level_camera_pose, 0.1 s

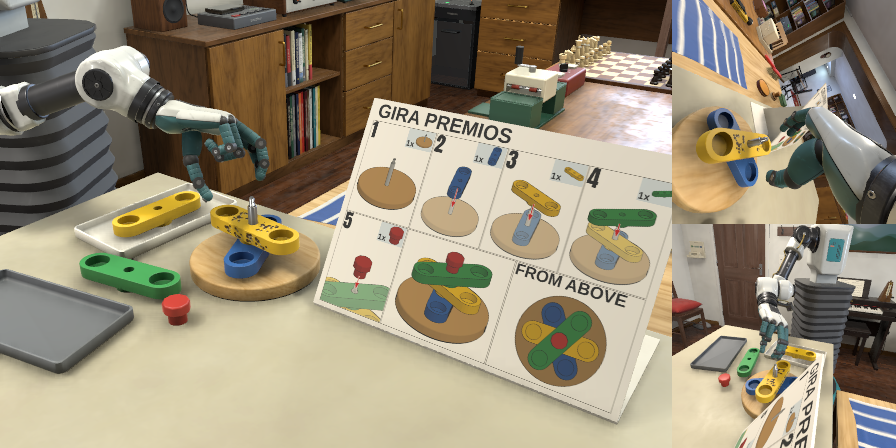R -151 395 935, 37 85 -37, 92 -29 26, 66, tips 15 6 124, 24 87 126, 7 87 125, -10 40 66, -22 39 60. Base. Camera 544, 0 44 90, 100 0 0
R462599484537585463592471526066t500500500i500500500m500500500r500500500l500500500 B500500500

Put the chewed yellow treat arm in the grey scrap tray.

R465598484538585463589478541066t500499500
